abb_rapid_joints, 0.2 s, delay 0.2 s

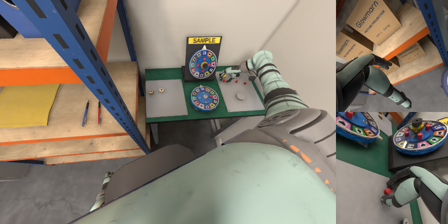R joints 19 57 7 45 116 -89 -58, 415 -594 322, 0 0 -100, 76 65 0, 25, tips 13 20 105, 20 58 106, 5 58 105. L joints -29 16 -20 89 -19 -20 45, 177 243 81, 0 0 -100, -100 0 0, 81, tips 13 10 103, 18 -89 104, 3 -90 105. Torso joints 270. Base. Camera 101 -31 903, 39 -22 -89, -42 -91 4
T_ROB_R: MoveAbsJ [19.0,56.6,7.3,44.9,115.8,-88.7,-57.5], vmax, fine, tool0;
T_ROB_R: g_MoveTo 25.3;
T_ROB_R: Set_thumb [12.6,20.3,104.5];
T_ROB_R: Set_index [20.1,58.1,105.6];
T_ROB_R: Set_middle [4.9,58.4,105.1];
T_ROB_L: MoveAbsJ [-29.1,15.8,-20.3,88.7,-19.3,-20.2,44.9], vmax, fine, tool0;
T_ROB_L: g_MoveTo 80.6;
T_ROB_L: Set_thumb [12.7,10.4,103.3];
T_ROB_L: Set_index [17.8,-89.0,104.3];
T_ROB_L: Set_middle [3.4,-89.5,105.2];
Set_torso [269.6];
Set_base [0.0,0.0,0.0];

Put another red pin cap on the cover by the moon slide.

T_ROB_R: MoveAbsJ [18.9,56.6,7.2,44.9,115.7,-88.7,-57.5], vmax, fine, tool0;
T_ROB_R: g_MoveTo 13.4;
T_ROB_R: Set_thumb [12.7,26.6,104.5];
T_ROB_R: Set_index [20.1,50.3,105.6];
T_ROB_R: Set_middle [4.9,52.5,105.1];
T_ROB_L: Set_thumb [12.8,10.3,103.3];
T_ROB_L: Set_middle [3.4,-89.5,105.3];
